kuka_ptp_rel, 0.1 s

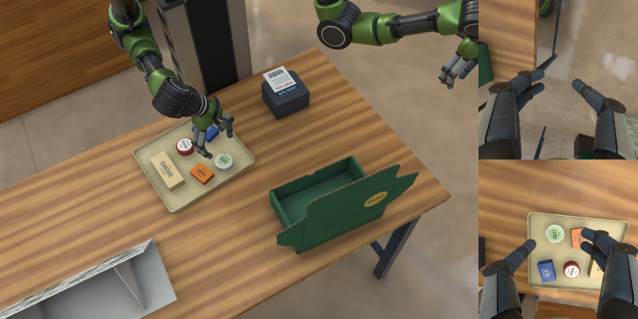R joints 1 -36 139 41 -102 77, 256 -146 143, 20 4 -98, 29 -96 2, 69, tips 0 -44 146, 12 43 147, -12 42 147. L joints 34 13 106 -26 -102 -130, 440 500 198, 1 -17 -99, -7 98 -17, 42, tips 0 31 146, 12 -29 147, -12 -29 147. Torso joints 689. Base. Camera 940 -318 1141, -51 17 -84, 46 88 -10

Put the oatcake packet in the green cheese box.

R: GRIP(69.6)
L: GRIP(42.3)
